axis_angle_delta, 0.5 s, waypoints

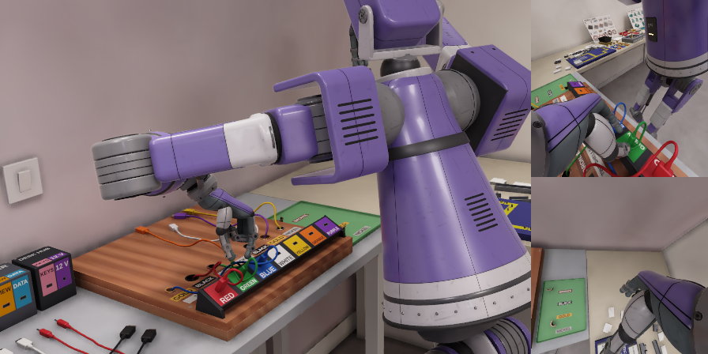R 562 -368 437, -44 18 -88, 83 -29 -47, 96, tips 15 -12 123, 21 106 124, 4 106 125, -13 107 122. L 268 228 122, -36 17 -92, 7 99 15, 10, tips 16 -29 124, 16 -65 125, 6 -43 70, -10 -42 63. Base. Camera -771 824 645, 80 -52 -29, -55 -83 -5

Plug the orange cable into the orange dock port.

right position: 0.0 0.0 0.0; thumb: 0.0 0.0 0.0
left position: 0.3 -0.1 0.9; rotation: 0.25 0.97 -0.04 0.1; gripper: 1.2; thumb: -0.1 0.1 0.0; index: -0.1 -0.1 0.0; middle: 0.0 0.0 0.3; ring: 0.0 0.1 0.2
base: 0.0 0.0 0.0
